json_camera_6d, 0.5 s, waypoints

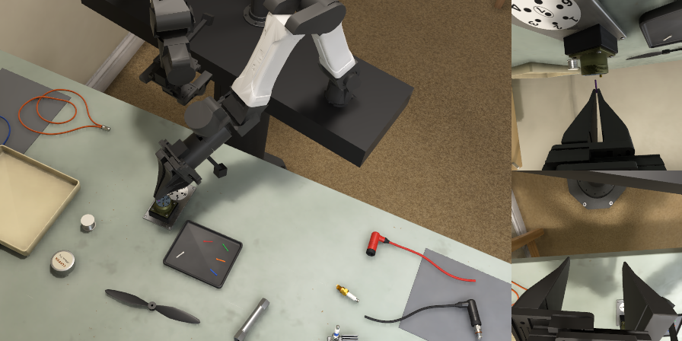R -152 -200 1474, -4 53 84, 83 49 -27, 75. L -199 50 1336, -75 66 -1, 60 68 -41, 3. Camera 1225, 8 -56 -82
{"right": {"position": [-0.152, -0.200, 1.474], "rotation": [0.561, -0.687, 0.462, 0.827, 0.494, -0.270], "gripper": 0.075}, "left": {"position": [-0.199, 0.050, 1.336], "rotation": [0.265, 0.312, 0.912, 0.605, 0.683, -0.409], "gripper": 0.003}}

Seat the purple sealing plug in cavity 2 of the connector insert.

{"right": {"position": [-0.152, -0.200, 1.474], "rotation": [0.561, -0.687, 0.462, 0.827, 0.494, -0.270], "gripper": 0.075}, "left": {"position": [-0.199, 0.053, 1.342], "rotation": [0.266, 0.311, 0.912, 0.605, 0.683, -0.409], "gripper": 0.002}}
